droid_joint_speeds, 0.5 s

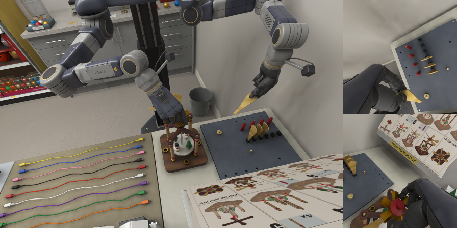R joints 24 78 -78 95 63 -68 52, 503 42 246, -14 24 -96, 92 39 -3, 33, tips 15 14 125, 15 80 125, 6 43 74, -10 41 66, -21 39 60. L joints 63 96 -92 81 99 -98 123, 467 351 232, 3 -58 -81, 30 -77 56, 0, tips 15 -40 124, 24 -53 126, 7 -54 125, -10 -43 56, -22 -42 51. Torso joints 617. Base. Camera 883 -16 708, -65 5 -76, 19 98 -9

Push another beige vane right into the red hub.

[0.01, 0.00, -0.02, -0.02, 0.03, 0.04, -0.06, 0.66, 0.000, 0.000, 0.000, 0.000, 0.000, 0.000, 0.000, 0.000, 0.000, 0.000, 0.000, 0.000, 0.000, 0.000, 0.000, 0.14, -0.27, 0.18, 0.08, 0.37, 0.03, 0.27, 1.00, 0.000, 0.000, 0.000, 0.000, 0.000, 0.000, 0.000, 0.000, 0.000, 0.000, 0.000, 0.000, 0.000, 0.000, 0.000, 0.005, 0.000, 0.000, 0.000]
